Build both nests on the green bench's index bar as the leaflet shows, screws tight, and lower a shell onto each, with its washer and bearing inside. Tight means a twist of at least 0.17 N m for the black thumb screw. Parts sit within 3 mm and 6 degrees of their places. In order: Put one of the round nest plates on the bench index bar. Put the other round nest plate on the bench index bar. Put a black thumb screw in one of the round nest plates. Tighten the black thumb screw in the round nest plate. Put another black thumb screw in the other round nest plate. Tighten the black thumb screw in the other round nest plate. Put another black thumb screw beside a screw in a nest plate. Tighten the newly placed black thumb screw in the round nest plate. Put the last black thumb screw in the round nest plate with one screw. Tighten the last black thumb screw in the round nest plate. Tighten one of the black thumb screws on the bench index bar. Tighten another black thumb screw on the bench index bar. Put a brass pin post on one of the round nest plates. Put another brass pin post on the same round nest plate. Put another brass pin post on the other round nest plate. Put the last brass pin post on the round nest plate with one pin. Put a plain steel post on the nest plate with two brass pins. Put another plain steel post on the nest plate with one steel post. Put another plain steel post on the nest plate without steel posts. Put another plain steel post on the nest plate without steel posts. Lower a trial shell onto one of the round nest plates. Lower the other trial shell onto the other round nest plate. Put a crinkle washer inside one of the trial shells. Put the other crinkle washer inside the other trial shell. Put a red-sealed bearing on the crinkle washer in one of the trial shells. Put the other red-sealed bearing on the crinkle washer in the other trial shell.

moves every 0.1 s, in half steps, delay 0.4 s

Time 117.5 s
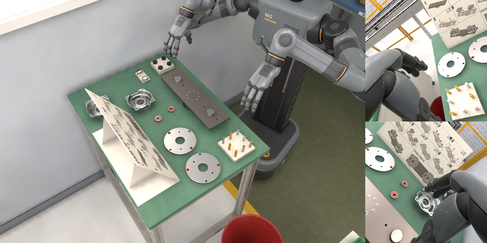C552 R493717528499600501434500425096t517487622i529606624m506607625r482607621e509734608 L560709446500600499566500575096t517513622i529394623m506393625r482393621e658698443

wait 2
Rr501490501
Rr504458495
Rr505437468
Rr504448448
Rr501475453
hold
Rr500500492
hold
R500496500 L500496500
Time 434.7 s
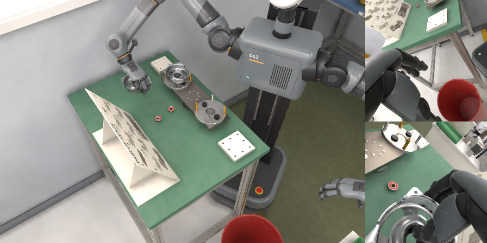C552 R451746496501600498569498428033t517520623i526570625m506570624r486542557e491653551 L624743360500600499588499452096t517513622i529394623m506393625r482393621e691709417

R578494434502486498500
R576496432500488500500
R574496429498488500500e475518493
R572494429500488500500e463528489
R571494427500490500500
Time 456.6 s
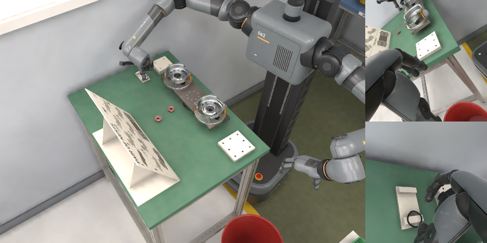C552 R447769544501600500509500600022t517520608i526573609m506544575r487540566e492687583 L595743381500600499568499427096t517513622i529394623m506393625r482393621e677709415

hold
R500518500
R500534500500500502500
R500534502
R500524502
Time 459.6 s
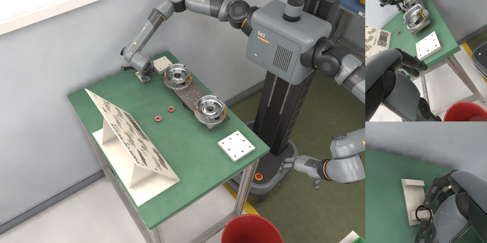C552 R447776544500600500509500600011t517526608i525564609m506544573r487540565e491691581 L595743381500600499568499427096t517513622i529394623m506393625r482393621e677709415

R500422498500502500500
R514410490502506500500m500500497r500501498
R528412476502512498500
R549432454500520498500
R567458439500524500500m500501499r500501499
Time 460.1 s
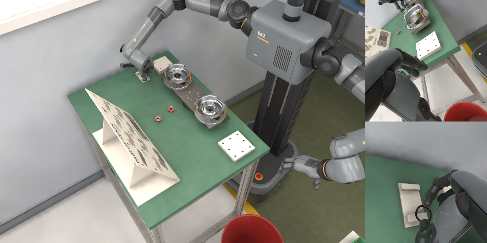C552 R447770544500600499509501600011t517526608i525564609m506544569r487540561e492688583 L595743381500600499568499427096t517513622i529394623m506393625r482393621e677709415

R576476430500526500500e486500470
R579484428500530498500e483500461
R580488428500532498500e483506461
R581490426500534498500e484502457
R581490426500536498500e486496458
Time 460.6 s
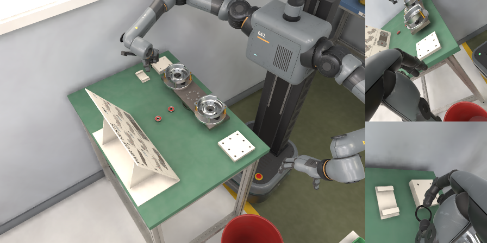C552 R457750535499600500523501597011t517526608i525564609m506544566r487542559e493683583 L595743381500600499568499427096t517513622i529394623m506393625r482393621e677709415

R581490426500538498500
R581490426498538498500
R581490426498538498500
R583490427500536500500
R581490426500536500500
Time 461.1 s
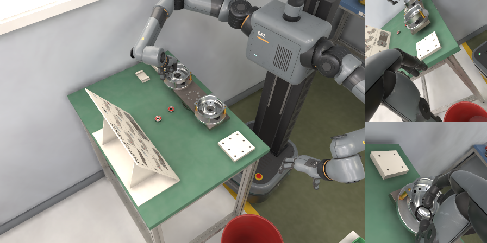C552 R478747515499600500550500586011t517526608i525563609m506545565r487542558e489683572 L595743381500600499568499427096t517513622i529394623m506393625r482393621e677709415

R583490427498534498500
R581490426498532498500
R581494426498530500500e497504447
R578504430498528500500
R569532439498524498500
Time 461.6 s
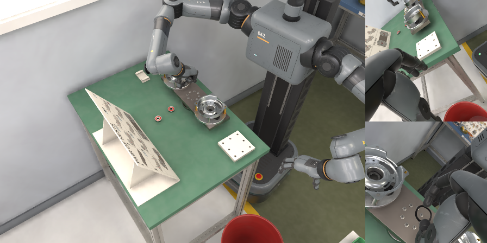C552 R500743496499600500576501565011t517526608i525563609m506545565r487542558e486687561 L595743381500600499568499427096t517513622i529394623m506393625r482393621e677709415

R555558451498520498500e499542460
R530572474498512498500e501546476
R509570491e501538490
R500544500498502500500e502524500
R502516500e500506498
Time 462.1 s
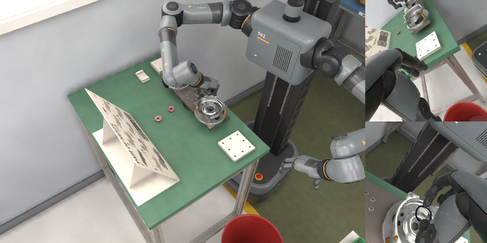C552 R520745477499600500590501543011t517526608i525563609m506545565r487542558e485690547 L596743381500600499568499427096t517513622i529394623m506393625r482393621e677709415

Re500498502
hold
hold
hold
hold
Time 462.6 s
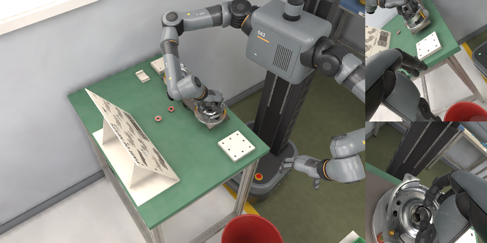C552 R524758473500600499593500538011t517526608i525563609m506545565r487542558e485697543 L595743381500600499568499427096t517513622i529394623m506393625r482393621e677708415

R500502500
R500504502
R500508502
R500510500
R500508500
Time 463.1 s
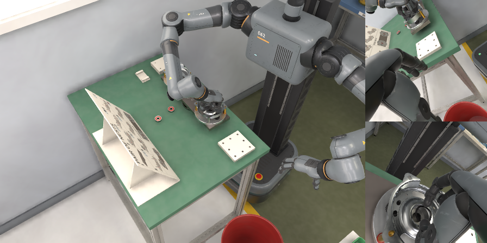C552 R524758473500600499593501538011t517526608i525563609m506545565r487542558e485698544 L595743381500600499568499427096t517513622i529394623m506393625r482393621e677709415

hold
hold
Rt501502499i500498499
Rt501500500i500499500
Rt500499500i500501500
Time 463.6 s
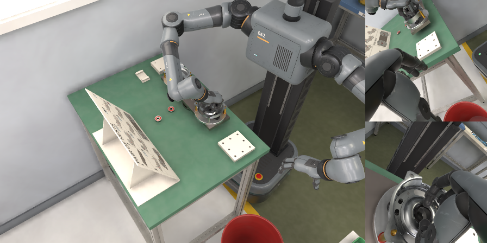C552 R524760474500600499593500538011t517526608i525564609m506545565r487542558e485698543 L595743381500600499568499427096t517513622i529394623m506393625r482393621e677709415

Rt500498500i500502500
Rt499497500i500503500
Rt500497500
Ri500502500
Rt500498500i500502500
R500498500
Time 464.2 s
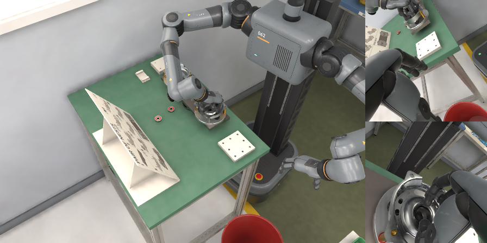C552 R524760474500600499593501538012t517526608i526564609m506545565r487542558e485698544 L595743381500600499568499427096t517513622i529394623m506393625r482393621e677709415

R500494500
R500494500t500501500i500501500m500500502r500500501
R500496500t500502500m500499505r500499504
Rm500499507r500498506
Rt500502500m500499506r500498506
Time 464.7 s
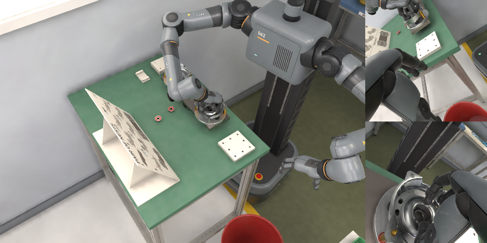C552 R524759474500600499593501538017t517522608i526568609m506545565r487542558e485698544 L595743381500600499568499427096t517513622i529394623m506393625r482393621e677709415

Rm500500504r500499504
R500494500t500495500i500505500m500500503r500500503
R500482500t500495500
R500466500
R502452502
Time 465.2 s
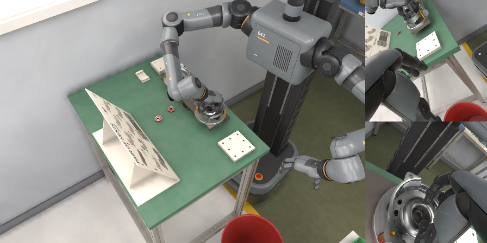C552 R524759474500600499593501538015t517524608i526568609m506544573r487540565e485698544 L595743381500600499568499427096t517513622i529394623m506393625r482393621e677709415

R487444506500506500500
R458444514500516500500
R432466525500528500500
R415504531500536500500
R407530532500540498500
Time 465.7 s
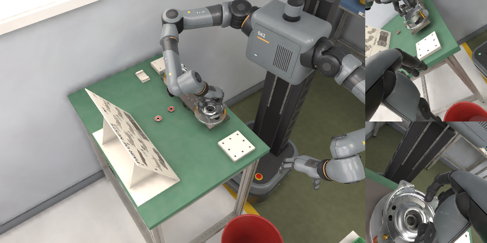C552 R524750474500600499593501537022t517520608i526573609m506544575r487540567e485695544 L595743381500600499568499427096t517513622i529394623m506393625r482393621e677709415

R407538532502542500500
R409542532502544500500
R411544532500544500500
R417552529500540502500
R426566526500536502500
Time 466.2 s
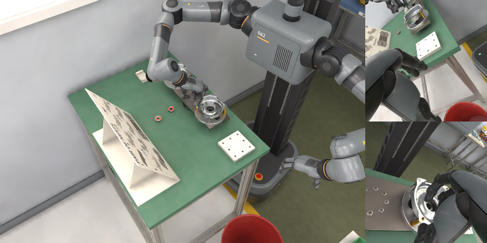C552 R503748481500600499600500508022t517520608i526573609m506544575r487540567e485692559 L595743381500600499568499427096t517513622i529394623m506393625r482393621e677709415

R447568519500528500500
R472560510500518500500
R490544503500510502500
hold
hold
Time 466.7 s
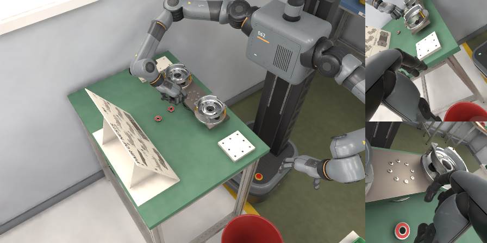C552 R481763489500600500596500471022t517520608i526573609m506544575r487540567e487695569 L595743381500600499568499427096t517513622i529394623m506393625r482393621e677709415

hold
R500500500
R500512500
R500530500
R502538500
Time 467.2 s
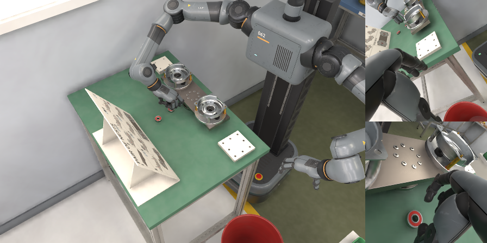C552 R479770489499600500594501465022t517520608i526573609m506544575r487540567e487698570 L595743381500600499568499427096t517513622i529394623m506393625r482393621e677709415

R500530500
R500518500
hold
hold
hold
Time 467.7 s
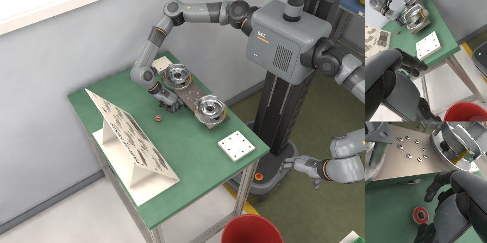C552 R479776489499600500594501465022t517520608i526573609m506544575r487540567e487701569 L595743381500600499568499427096t517513622i529394623m506393625r482393621e677709415

hold
Rt500503500i500497500
Rt500505500i499495500
hold
Ri499495500
Ri499495500
Rt500501500i499495500
Rt500502500i499495500
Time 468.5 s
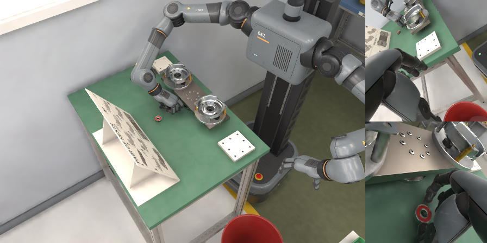C552 R479778489499600500594501465019t517522608i526571609m506544575r487540567e487702569 L595743381500600499568499427096t517513622i529394623m506393625r482393621e677709415

Rt500499499i500499499
Rt501502499i500497498m500500499r500500499
Rt501505498i500495497m500500497r500500497
Rt501507498i500494497
R502492500m500500497r500500497
